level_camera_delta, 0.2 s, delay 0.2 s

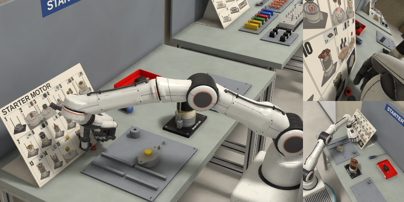R -216 1085 1485, -9 99 6, 54 0 84, 16, tips 24 40 154, 24 93 156, 9 61 106, -14 57 94, -30 55 85. Base. Camera 1109, 0 51 86, 100 0 0

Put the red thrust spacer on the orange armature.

R497520506501499501501t500500499i500500500m500500500r500500500l500500500 B500500500
